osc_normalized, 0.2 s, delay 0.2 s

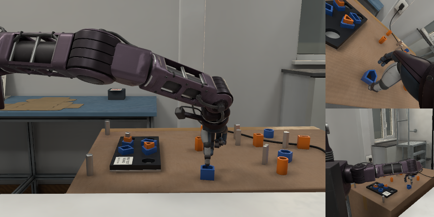R 475 -492 59, 0 1 -100, 81 58 1, 60, tips 13 3 105, 20 76 105, 5 76 105, -8 34 56, -18 33 50. Base. Camera -108 -931 321, 68 71 -19, 72 -69 1

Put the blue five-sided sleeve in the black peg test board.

[0.000, 0.000, -0.002, 0.000, 0.000, 0.000, -0.50, 0.000, 0.000, 0.000, 0.000, 0.000, 0.000, 0.000, 0.000, 0.000, 0.000, 0.000, 0.000, 0.000, 0.000, 0.000, 0.000, 0.000, 0.000]
